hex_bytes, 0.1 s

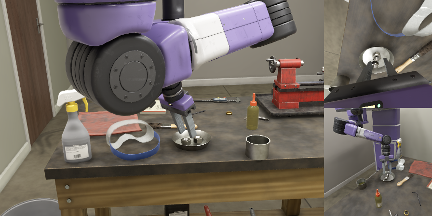R 68 456 1033, 28 93 25, -66 0 75, 40. Camera 504, -1 34 94, 100 3 0

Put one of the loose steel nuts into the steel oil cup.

81980283F800800800A2C
